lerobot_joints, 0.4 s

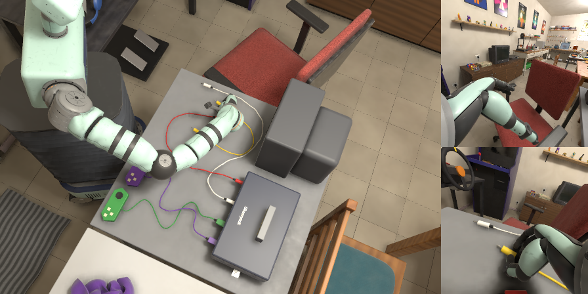R joints 68 50 -63 77 127 -57 1, 563 -102 4, -36 33 -87, 69 73 0, 8, tips 15 25 91, 15 54 91, 5 36 62. L joints 7 85 18 134 80 -60 113, 480 281 235, 36 -67 -65, -89 -45 -3, 81, tips 13 10 103, 18 -89 104, 3 -89 105. Torso joints 184. Base. Camera 398 -811 1305, 10 38 -92, 99 -13 5
{"right_j1.pos": 68.5, "right_j2.pos": 49.9, "right_j3.pos": -62.8, "right_j4.pos": 77.0, "right_j5.pos": 127.3, "right_j6.pos": -56.8, "right_j7.pos": 1.1, "right_grip.pos": 10, "right_thumb_x.pos": 14.8, "right_thumb_y.pos": 24.6, "right_thumb_z.pos": 90.6, "right_index_x.pos": 14.8, "right_index_y.pos": 54.3, "right_index_z.pos": 91.2, "right_middle_x.pos": 5.5, "right_middle_y.pos": 36.3, "right_middle_z.pos": 62.5, "left_j1.pos": 7.2, "left_j2.pos": 85.0, "left_j3.pos": 18.0, "left_j4.pos": 134.1, "left_j5.pos": 79.7, "left_j6.pos": -59.8, "left_j7.pos": 113.4, "left_grip.pos": 100, "left_thumb_x.pos": 12.7, "left_thumb_y.pos": 10.3, "left_thumb_z.pos": 103.3, "left_index_x.pos": 17.8, "left_index_y.pos": -89.0, "left_index_z.pos": 104.3, "left_middle_x.pos": 3.4, "left_middle_y.pos": -89.5, "left_middle_z.pos": 105.3, "t1.pos": 184.1, "forward.pos": 0.0, "left.pos": 0.0, "turn_left.pos": 0.0}

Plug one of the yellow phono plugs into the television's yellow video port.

{"right_j1.pos": 67.4, "right_j2.pos": 50.8, "right_j3.pos": -63.5, "right_j4.pos": 79.1, "right_j5.pos": 123.5, "right_j6.pos": -52.0, "right_j7.pos": 3.8, "right_grip.pos": 11, "right_thumb_x.pos": 15.1, "right_thumb_y.pos": 24.1, "right_thumb_z.pos": 90.4, "right_index_x.pos": 14.6, "right_index_y.pos": 55.2, "right_index_z.pos": 91.6, "right_middle_x.pos": 5.4, "right_middle_y.pos": 36.4, "right_middle_z.pos": 63.0, "left_j1.pos": 7.2, "left_j2.pos": 85.0, "left_j3.pos": 17.9, "left_j4.pos": 134.0, "left_j5.pos": 79.7, "left_j6.pos": -59.7, "left_j7.pos": 113.4, "left_grip.pos": 100, "left_thumb_x.pos": 12.7, "left_thumb_y.pos": 10.2, "left_thumb_z.pos": 103.3, "left_index_x.pos": 17.8, "left_index_y.pos": -89.0, "left_index_z.pos": 104.3, "left_middle_x.pos": 3.4, "left_middle_y.pos": -89.4, "left_middle_z.pos": 105.3, "t1.pos": 184.1, "forward.pos": -0.1, "left.pos": 0.0, "turn_left.pos": 0.0}
